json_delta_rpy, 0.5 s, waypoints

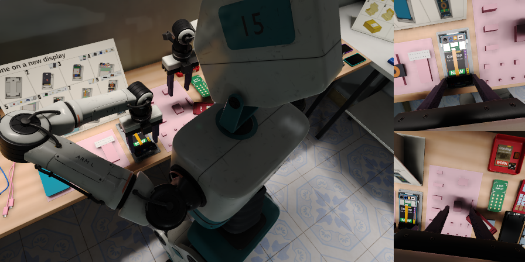R 421 -151 926, 0 0 -100, -21 -98 0, 62. L 340 87 861, 0 0 -100, -21 -98 0, 80. Base. Camera -91 364 1665, 35 -47 -81, -69 -71 12

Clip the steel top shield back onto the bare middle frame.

{"right": {"position": {"x": 0.1, "y": 0.0, "z": -0.2}}, "left": {"position": {"x": 96.0, "y": 77.2, "z": 7.6}, "rotation": {"roll": -0.1, "pitch": 0.1, "yaw": 0.0}}, "base": {"forward": 0.1, "left": 0.2, "turn_left": 0.0}}
